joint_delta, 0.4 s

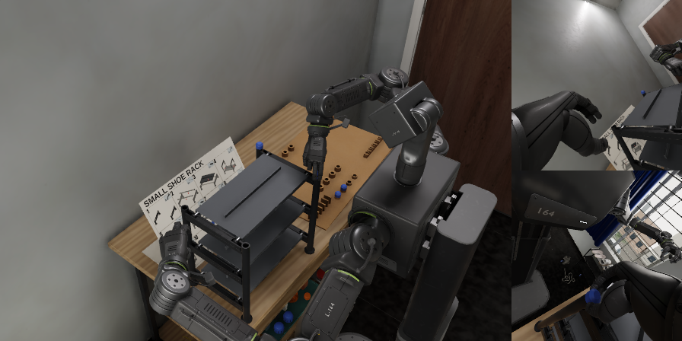R joints 96 50 -84 126 125 -66 -42, 326 -61 354, -2 3 -100, -42 91 4, 16, tips 12 26 104, 19 54 105, 6 54 104, -8 36 47, -18 35 43. L joints 128 105 -110 98 150 -65 -50, 407 415 442, 30 -61 -73, -61 47 -64, 31, tips 8 -18 104, 18 -61 105, 4 -62 105, -8 -34 56, -18 -33 50. Torso joints 803. Base. Camera -205 983 1407, 44 -60 -67, -81 -59 0

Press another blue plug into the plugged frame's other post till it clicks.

R504499505499506492504485t504526489i499487496m499488495r500500500l500500500 L500500502501499500502499t500500500i500499500m500500500r500500499l500500500 T499 B500500500
